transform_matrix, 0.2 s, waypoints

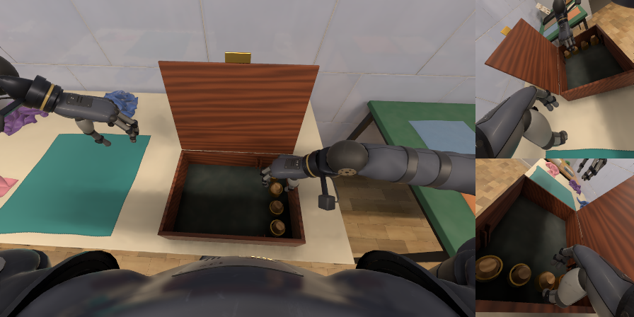R 335 -124 67, 0 0 -100, 36 93 0, 49, tips 15 15 125, 24 79 125, 7 79 125, -10 40 64, -22 39 59. L 409 319 203, 0 0 -100, -30 95 0, 49, tips 15 -14 125, 23 -79 125, 6 -78 125, -10 -40 66, -21 -39 60. Base. Head 0 57. Camera 120 0 555, 54 0 -84, 0 -100 0
right matrix: -0.932 0.363 0.001 0.335 0.363 0.932 -0.005 -0.124 -0.003 -0.004 -1.000 0.067; gripper: 0.049; thumb: 0.015 0.015 0.125; index: 0.024 0.079 0.125; middle: 0.007 0.079 0.125; ring: -0.010 0.040 0.064; little: -0.022 0.039 0.059
left matrix: -0.953 -0.302 -0.003 0.409 -0.302 0.953 0.002 0.319 0.003 0.002 -1.000 0.203; gripper: 0.049; thumb: 0.015 -0.014 0.125; index: 0.023 -0.079 0.125; middle: 0.006 -0.078 0.125; ring: -0.010 -0.040 0.066; little: -0.021 -0.039 0.060
base: 0.000 0.000 0.000
head: -0.001 0.999

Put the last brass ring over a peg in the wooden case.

right matrix: -0.934 0.358 0.001 0.335 0.358 0.934 -0.004 -0.125 -0.002 -0.004 -1.000 0.069; gripper: 0.050; thumb: 0.014 0.014 0.124; ring: -0.010 0.040 0.066; little: -0.021 0.039 0.059
left matrix: -0.953 -0.302 -0.003 0.409 -0.302 0.953 0.002 0.318 0.003 0.003 -1.000 0.203
